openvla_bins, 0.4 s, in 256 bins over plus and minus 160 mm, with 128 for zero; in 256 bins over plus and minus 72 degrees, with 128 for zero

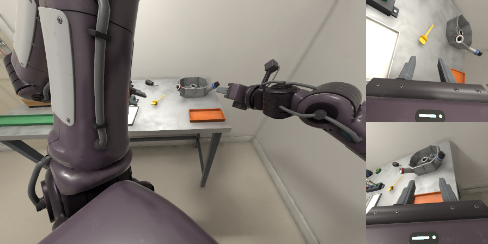R 165 -118 478, -31 -33 89, 92 14 37, 50. L -183 -95 510, 39 2 92, 79 -53 -33, 46. Camera 387, 0 -72 -69

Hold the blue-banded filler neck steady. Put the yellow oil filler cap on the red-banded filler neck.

132 114 164 130 127 141 116 131 126 143 142 125 152 107
